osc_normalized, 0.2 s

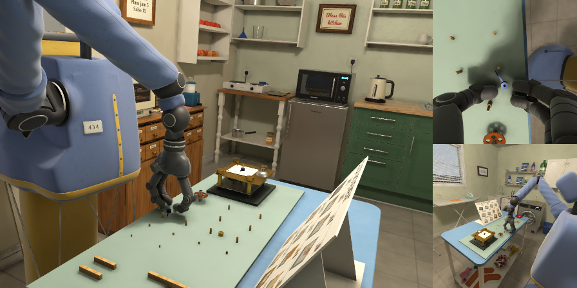R 542 -80 20, 0 -1 -100, -100 5 0, 22, tips 0 -24 158, 15 22 160, -15 21 160. Base. Camera 1141 -782 472, -53 81 -26, 82 57 8

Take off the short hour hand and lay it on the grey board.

[0.028, 0.114, 0.150, 0.002, 0.000, -0.021, 0.70, 0.000, 0.000, 0.000, 0.000, 0.000, 0.000, 0.000, 0.000, 0.000, 0.000, 0.000, 0.000]
